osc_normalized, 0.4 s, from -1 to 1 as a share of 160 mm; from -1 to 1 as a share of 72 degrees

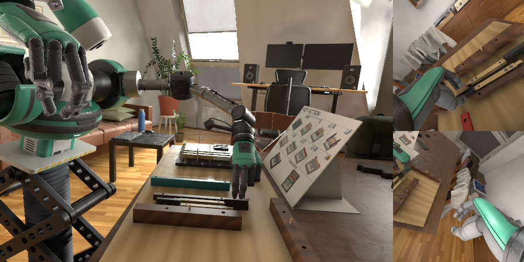R 421 -383 303, 1 0 -100, 100 -1 1, 21, tips 15 29 125, 24 65 126, 7 65 126, -10 40 66, -21 39 60. L 643 -18 59, 2 -6 -100, -24 97 -6, 20, tips 15 -28 124, 23 -62 125, 6 -63 125, -10 -40 66, -21 -39 60. Base. Camera 712 -678 352, -28 94 -20, 96 29 5

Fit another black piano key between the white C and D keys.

[0.000, 0.000, 0.000, 0.000, 0.000, 0.000, 0.56, 0.000, 0.000, 0.000, 0.000, 0.000, 0.000, 0.000, 0.000, 0.000, 0.000, 0.000, 0.000, 0.000, 0.000, 0.000, -0.003, 0.002, -0.027, 0.000, 0.000, 0.000, 0.64, 0.001, -0.009, 0.003, 0.007, -0.002, 0.002, 0.000, 0.000, 0.000, 0.000, 0.000, 0.000, 0.000, 0.000, 0.006, 0.000, 0.000, 0.000]
